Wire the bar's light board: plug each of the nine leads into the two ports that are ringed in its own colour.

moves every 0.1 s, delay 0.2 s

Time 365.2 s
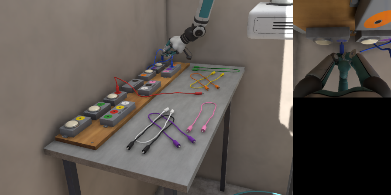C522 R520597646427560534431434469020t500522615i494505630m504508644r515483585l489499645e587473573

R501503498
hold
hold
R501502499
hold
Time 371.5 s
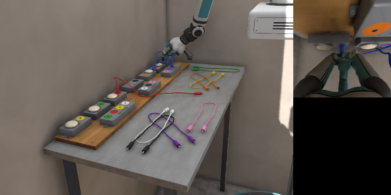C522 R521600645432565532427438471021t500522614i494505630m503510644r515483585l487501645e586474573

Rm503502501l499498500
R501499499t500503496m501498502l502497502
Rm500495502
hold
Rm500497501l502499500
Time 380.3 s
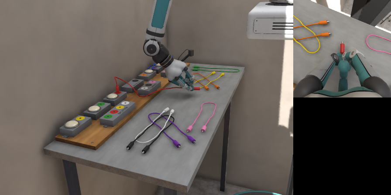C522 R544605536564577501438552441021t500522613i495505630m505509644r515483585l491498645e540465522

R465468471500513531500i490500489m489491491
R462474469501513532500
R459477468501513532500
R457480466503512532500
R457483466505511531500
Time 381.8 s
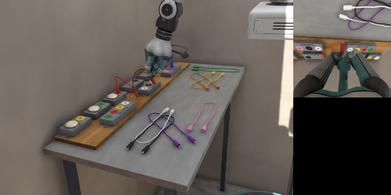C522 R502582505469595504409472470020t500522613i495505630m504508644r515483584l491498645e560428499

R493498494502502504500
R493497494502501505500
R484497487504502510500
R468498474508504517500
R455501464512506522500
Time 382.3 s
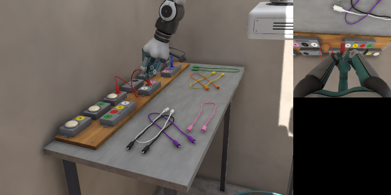C522 R497581502461592509411465471020t500522614i495505630m504508644r515483585l491498645e559428496

R451506461513507524500
R455513466511506521500
R463520473508504515500
R474524482504502509500
R485524490502500504500
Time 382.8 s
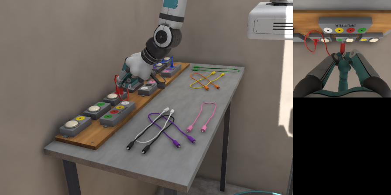C522 R473584485434569530425441471020t500522613i495505630m504508644r515483585l491498645e548443476

R493518496
hold
hold
hold
hold
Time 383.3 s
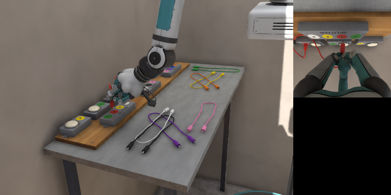C522 R466593481431564533428438469020t500522614i495505630m504508644r515483584l491498645e542456470

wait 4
R502500500
R502501500502499501500
R503502500503499502500
R503503500504498503500
R503503500505498504500
R503503500505498505500
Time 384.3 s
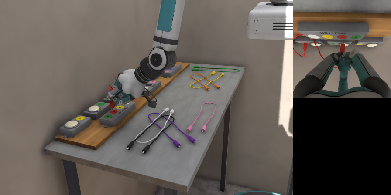C522 R467594481430563533429438467020t500522614i494505630m504508644r515483584l491498645e541458469

R504503500504498504500
R503502500503499503500
R503502501
R502503501
R502503501
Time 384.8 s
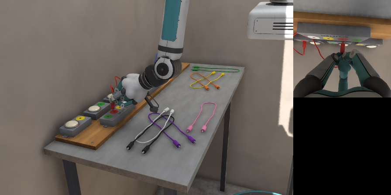C522 R467596480425555536434436460020t500522613i495505630m504508644r515483585l491498645e540462467

R502503500
R502504500
hold
hold
hold
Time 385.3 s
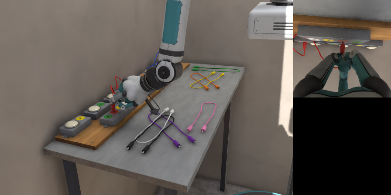C522 R468597480424554536435436460021t500522614i494505629m502510644r516482584l491499645e539464466

hold
Rt500502498
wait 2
R501501501t500502499
R501499501
R501497502
R500496502
R501495501
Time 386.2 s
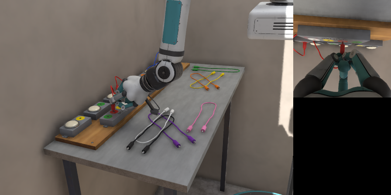C522 R468597480424555536435436460021t500522615i494505629m503510644r516483584l491499645e540464466

R501495500
R500497501
R499499502
R499500502
R500501501
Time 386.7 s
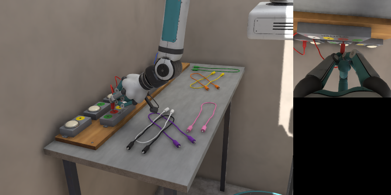C522 R467596481425555536434436460020t500522614i495505630m503509644r515483585l491498645e540463467

R501502500
R502503500
R502503500
R503503500
hold
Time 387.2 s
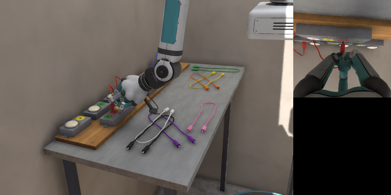C522 R467597481424555536435436460021t500522614i495505630m503510644r515483584l491499645e539464467

R502503501
hold
hold
hold
hold
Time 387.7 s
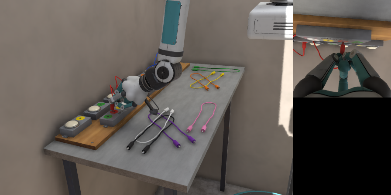C522 R467597481424554536435436460021t500522615i495505630m502511644r516483584l491499645e539465466

hold
R501500501
R501499501
R501498501
R501496501
R501495501
R501495501
R504496500
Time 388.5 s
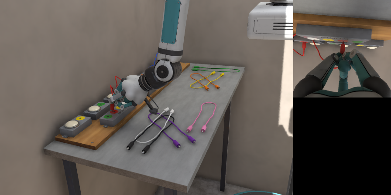C522 R467597481425555536434436460021t500522614i495505630m503510644r515483585l491498645e539464467

R507498498
R506500498
R503502500
R501503501
R502503501
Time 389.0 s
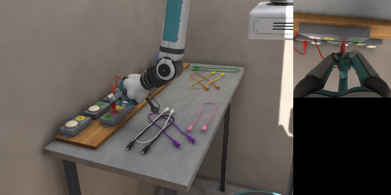C522 R468596480425555536434436460021t500522615i495505630m503509644r515483584l492498645e540462466

R502503500
R503503500
hold
R502502501
hold
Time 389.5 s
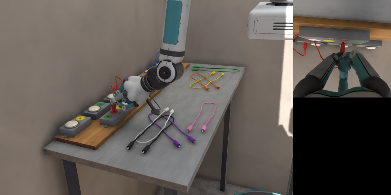C522 R469597480424555536435436460021t500522614i495505630m503510644r515483585l491498645e540464466

hold
hold
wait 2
R502501501
R503502501
R503504501
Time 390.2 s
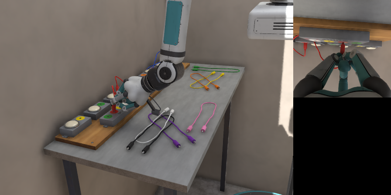C522 R469598480424555536435436460021t500522614i495505630m502510644r515483585l491499645e540464466

R502505501
hold
hold
hold
hold
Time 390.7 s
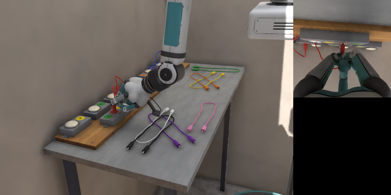C522 R469598480424554536435436460022t500522615i495505629m501511644r516483584l490500645e539465465

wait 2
R499504502499500496500
R497506503497499493500
R499509502497499494500
R502511501
R505513500
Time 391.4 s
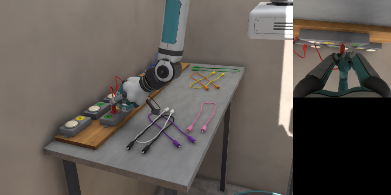C522 R468599480427559534432438461023t500522614i495505630m500513644r516483584l489501645e539464467

R506513500t500502498
R505512500500500498500
R503508501t500502497
hold
hold
